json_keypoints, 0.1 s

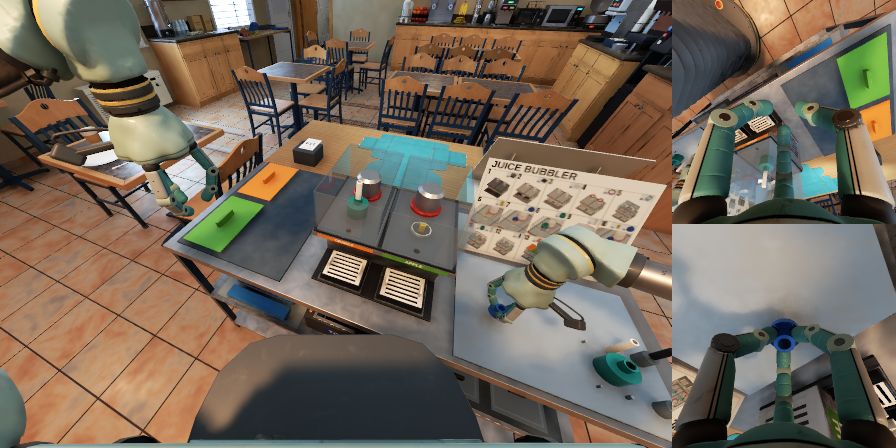R 346 -421 58, 1 0 -100, 7 100 0, 20, tips 0 -18 146, 16 9 146, -16 9 146. L 408 252 365, 0 0 -100, 37 93 0, 30, tips 0 23 147, 20 -11 147, -20 -12 147. Base. Camera 106 -1 616, 69 0 -72, 0 -100 0
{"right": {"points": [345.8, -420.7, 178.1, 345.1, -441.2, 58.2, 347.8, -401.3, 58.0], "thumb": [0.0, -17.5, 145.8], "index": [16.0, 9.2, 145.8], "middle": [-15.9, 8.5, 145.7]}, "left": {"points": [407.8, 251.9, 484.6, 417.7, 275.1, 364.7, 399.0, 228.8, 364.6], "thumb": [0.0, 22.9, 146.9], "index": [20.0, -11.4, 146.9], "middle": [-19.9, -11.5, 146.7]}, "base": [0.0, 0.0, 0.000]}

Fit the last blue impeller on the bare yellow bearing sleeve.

{"right": {"points": [346.8, -419.5, 233.7, 346.2, -432.2, 113.7, 348.5, -407.6, 113.6], "thumb": [0.0, -11.8, 142.9], "index": [7.0, 4.2, 141.8], "middle": [-7.1, 3.8, 141.8]}, "left": {"points": [407.4, 252.2, 484.8, 417.4, 275.2, 364.8, 398.7, 229.0, 364.7], "thumb": [0.0, 23.0, 147.0], "index": [19.5, -11.7, 147.0], "middle": [-20.3, -11.1, 146.8]}}
